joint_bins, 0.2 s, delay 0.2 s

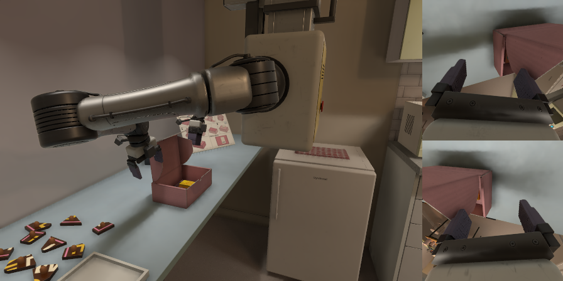R joints 61 62 -74 111 87 -72 32, 460 -279 1039, 0 31 -95, 23 -92 -30, 94. L joints 79 38 -98 113 81 -62 63, 451 85 1037, 0 -32 -95, -20 -93 31, 94. Torso joints 632. Base. Camera -111 760 1347, 41 -88 -24, -91 -42 0

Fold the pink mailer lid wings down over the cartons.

129 125 130 115 132 126 103 255 131 130 125 119 135 130 102 255 127 128 128 128
